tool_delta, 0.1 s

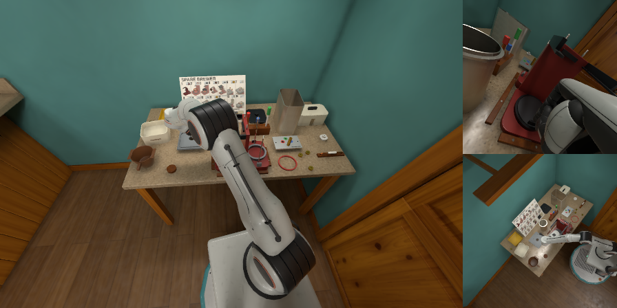R -69 708 609, 18 98 1, 98 -18 -11, 0, tips 30 63 114, 24 68 177, 9 62 106, -14 57 94, -31 55 85. Base. Camera 785, 0 77 64, 100 0 0

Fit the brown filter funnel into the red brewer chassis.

R498490498500500500500t500500500i500500500m500500500r500500500l500500500 B500500500
